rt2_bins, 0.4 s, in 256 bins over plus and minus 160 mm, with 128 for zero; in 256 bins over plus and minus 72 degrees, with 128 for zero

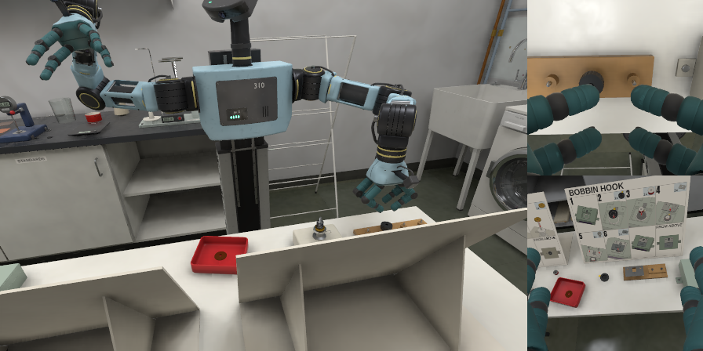R 316 -403 445, 86 1 -51, -7 -99 -14, 112, tips 19 -66 131, 19 66 131, -19 66 131, -19 -66 131. L 539 231 88, 5 -2 -100, -8 -100 1, 19, tips 19 18 109, 19 -18 109, -19 -18 109, -19 18 109. Base. Camera 1021 -173 485, -87 20 -46, 25 97 -4

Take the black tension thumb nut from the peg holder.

0 128 128 128 128 128 128 0 128 128 128 128 128 128 128 128 128 128 128 128 126 140 97 128 130 129 210 128 128 128 128 128 128 128 128 128 128 128 128 128 128 128
